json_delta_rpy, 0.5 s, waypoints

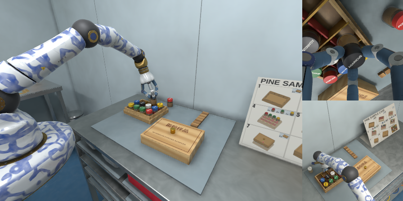R 693 -39 964, 12 -27 -96, 36 -89 29, 31, tips 0 -22 146, 20 12 146, -21 12 146. Base. Camera 73 -574 1282, 69 61 -39, 65 -76 -5

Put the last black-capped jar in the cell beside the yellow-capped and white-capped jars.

{"arm": {"position": {"x": 0.7, "y": 0.2, "z": -39.7}, "rotation": {"roll": 0.2, "pitch": -0.6, "yaw": 0.0}, "grip": 0.12, "thumb": {"thumb_x": 0.0, "thumb_y": 6.4, "thumb_z": -2.4}, "index": {"index_x": -14.2, "index_y": -4.5, "index_z": -5.4}, "middle": {"middle_x": 14.6, "middle_y": -5.7, "middle_z": -6.0}}, "base": {"forward": 0.0, "left": 0.4, "turn_left": 0.0}}
